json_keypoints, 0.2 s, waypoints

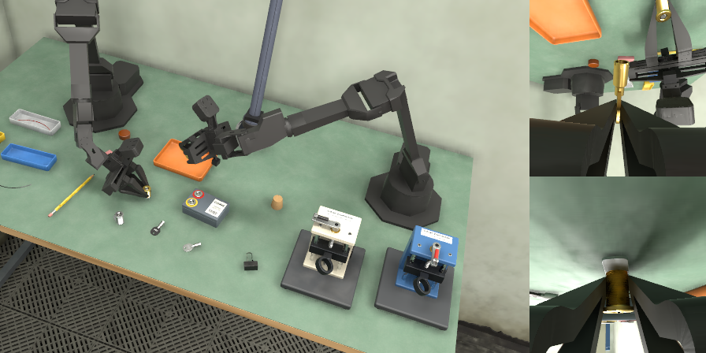R 325 -180 18, -11 73 -67, -99 -16 -1, 17. L 269 -99 171, -18 -85 -50, 96 -26 9, 1. Camera 1203 338 1106, -69 -16 -71, -32 94 9
{"right": {"points": [337.7, -267.8, 99.0, 343.2, -177.0, 18.6, 306.8, -182.7, 18.1]}, "left": {"points": [291.5, 2.2, 230.5, 279.7, -102.1, 171.5, 259.1, -96.6, 169.6]}}

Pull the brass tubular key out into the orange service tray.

{"right": {"points": [338.5, -267.3, 97.0, 339.6, -176.3, 17.6, 312.8, -180.3, 17.3]}, "left": {"points": [265.4, -25.8, 226.3, 245.6, -111.0, 143.5, 227.5, -102.6, 141.6]}}
